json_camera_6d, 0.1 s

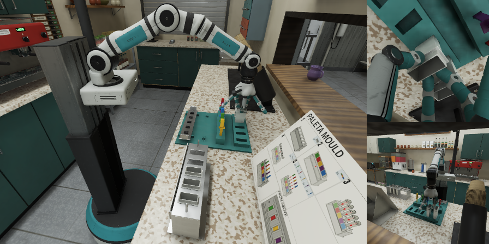R 309 -71 950, 0 84 54, 20 -53 83, 25, tips 0 -21 146, 108 -35 133, 11 17 146, -12 17 146, -110 -36 132. Base. Camera 561, 0 -84 -54
{"arm": {"position": [0.309, -0.071, 0.950], "rotation": [-0.980, -0.105, 0.172, 0.201, -0.525, 0.827], "gripper": 0.025, "thumb": [0.000, -0.021, 0.146], "index": [0.108, -0.035, 0.133], "middle": [0.011, 0.017, 0.146], "ring": [-0.012, 0.017, 0.146], "little": [-0.110, -0.036, 0.132]}, "base": [0.000, 0.000, 0.000]}

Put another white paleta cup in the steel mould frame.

{"arm": {"position": [0.309, -0.070, 0.949], "rotation": [-0.980, -0.105, 0.172, 0.201, -0.525, 0.827], "gripper": 0.010, "thumb": [0.000, -0.014, 0.143], "index": [0.102, -0.033, 0.138], "middle": [0.009, 0.011, 0.143], "ring": [-0.008, 0.010, 0.143], "little": [-0.104, -0.034, 0.136]}, "base": [0.000, 0.000, 0.000]}
